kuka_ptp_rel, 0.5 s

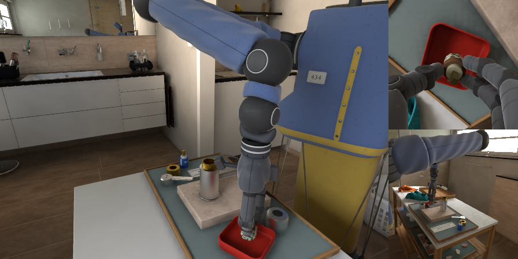R joints 109 18 -113 112 -69 11 -21, 658 20 825, -1 -1 -100, -92 -40 1, 24, tips 0 -25 176, 15 22 178, -15 22 178. Torso joints 565. Camera 1078 258 1231, -66 -66 -35, -70 71 -1

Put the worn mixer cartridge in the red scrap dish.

PTP_REL {A1 -1.46, A2 -0.26, A3 -0.64, A4 -0.31, A5 0.54, A6 -1.58, A7 -0.12}
GRIP(9.2)
